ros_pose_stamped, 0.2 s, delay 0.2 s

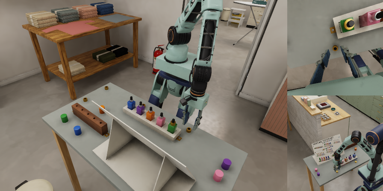R 323 292 58, 0 0 -100, 1 -100 0, 46. Base. Camera 994 540 701, -63 -52 -58, -65 76 2
pose: {position: {x: 0.3229, y: 0.2921, z: 0.0584}, orientation: {x: -1.000, y: -0.005, z: 0.000, w: 0.002}}
gripper: {position: 0.0460}
base: {forward: 0.0000, left: 0.0000, turn_left: 0.000}

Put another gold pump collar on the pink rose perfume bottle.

pose: {position: {x: 0.3226, y: 0.2920, z: 0.0552}, orientation: {x: -1.000, y: -0.005, z: 0.000, w: 0.003}}
